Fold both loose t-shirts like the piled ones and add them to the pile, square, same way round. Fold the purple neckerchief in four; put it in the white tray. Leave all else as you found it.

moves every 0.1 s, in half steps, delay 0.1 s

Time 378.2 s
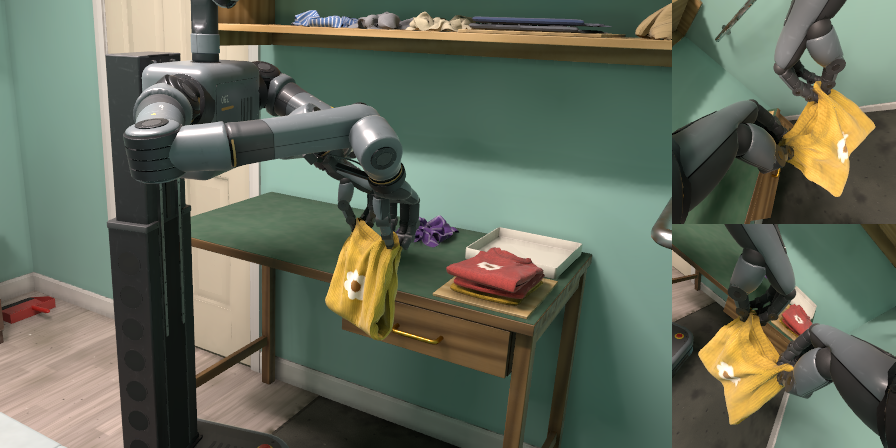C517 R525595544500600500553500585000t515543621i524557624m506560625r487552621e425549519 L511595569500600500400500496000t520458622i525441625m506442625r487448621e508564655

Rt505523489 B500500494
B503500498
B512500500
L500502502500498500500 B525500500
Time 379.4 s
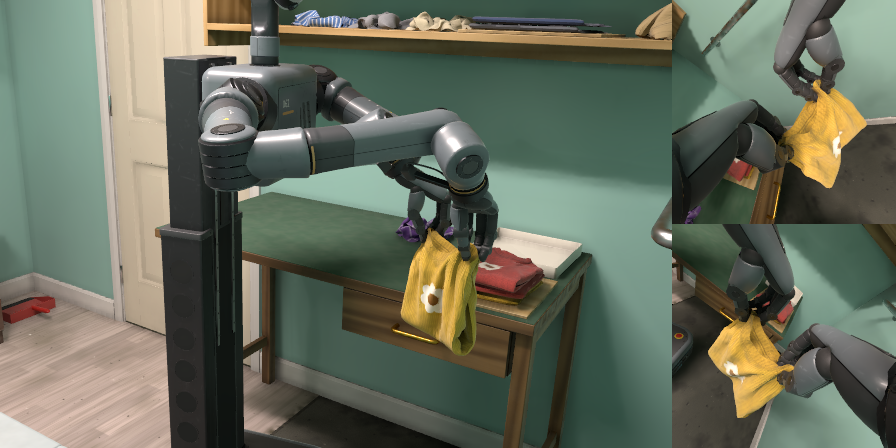C517 R560595529500600500555500584000t515543621i524557624m506560625r487552621e461550505 L547595553500600500400500498000t520458622i525441625m506442625r487448621e545564638

B536500500
R496494509 B524500500
B512500501
B503500506
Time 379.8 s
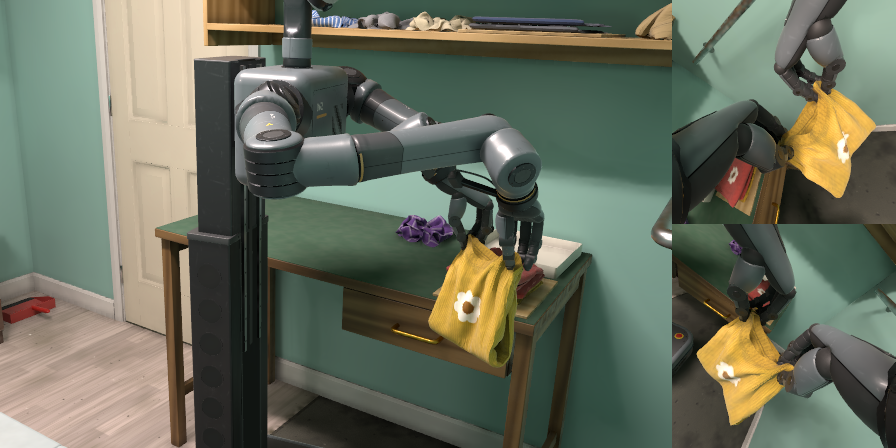C517 R576596523499600500555500584000t515543621i524557624m506560625r487552621e476550500 L563595547499600500400499498000t520458622i525441625m506442625r487448621e560564633

B499500518
R498498502 B499500534
R505500507 L505500505 B500500550
L509502506 B500500561
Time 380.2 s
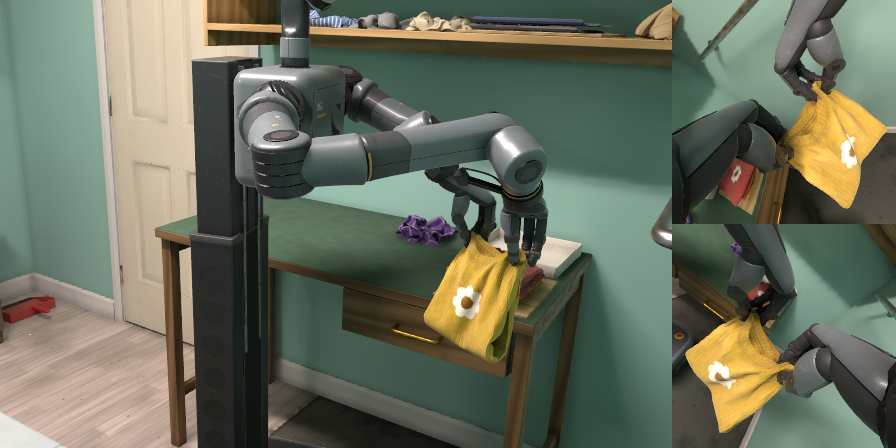C517 R579595527500600500551500586000t515543621i524557624m506560625r487552621e482550500 L565595551500600501400500493000t520458622i525441625m506442625r487448621e561564637

R507500505498498500500 B500500569
R500498502 L498498502 B500500572
B500500573
B500500571
